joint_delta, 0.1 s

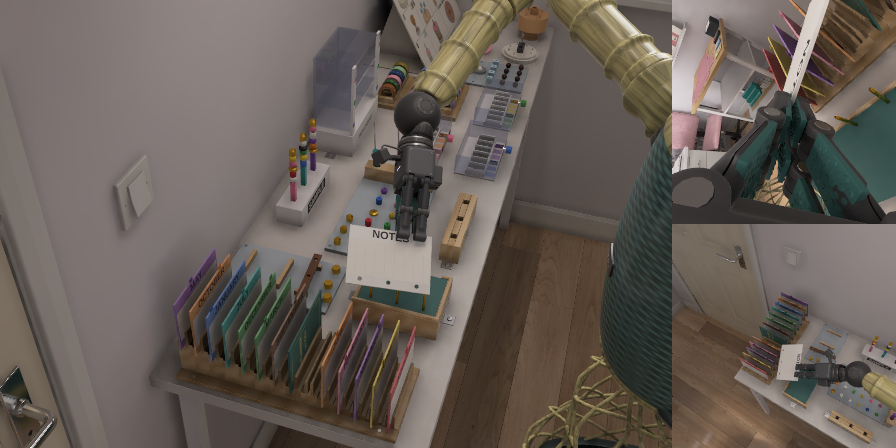R joints 115 54 59 129 -26 -28 6, 536 -3 201, -12 86 -49, 31 -44 -85, 2. Torso joints 561. Base. Camera 425 1062 1091, 17 -75 -64, -97 -23 1

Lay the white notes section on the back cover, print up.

R449555509529530544483498 B500500500
